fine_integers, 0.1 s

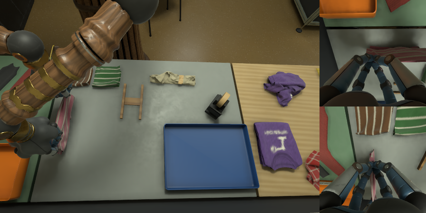R 559 -96 122, 0 -8 -100, 71 70 -6, 0, tips 0 -10 180, 11 0 181, 1 10 181, -11 -2 180. L 777 -99 122, 0 -9 -100, -71 -70 6, 4, tips 0 12 180, 10 3 180, 1 -12 180, -10 -4 179. Base. Camera 890 266 800, -37 7 -93, 1 100 7
55916,-9612,12151,12041,28629,-1199,19,0,-985,18033,1060,29,18057,129,994,18096,-1095,-185,18009,77653,-9906,12234,28286,-11735,552,405,0,1177,17955,1017,315,17962,125,-1189,18011,-966,-400,17883,0,0,0

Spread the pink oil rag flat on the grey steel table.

55926,-7828,11671,11967,28478,-1707,0,0,1753,16175,-2825,-29,15130,-13,-2866,15043,2647,-23,15156,77759,-8114,11696,27874,-11541,801,0,0,-1434,16188,-2654,21,15182,49,2501,15231,2489,-18,15271,-1,4,0
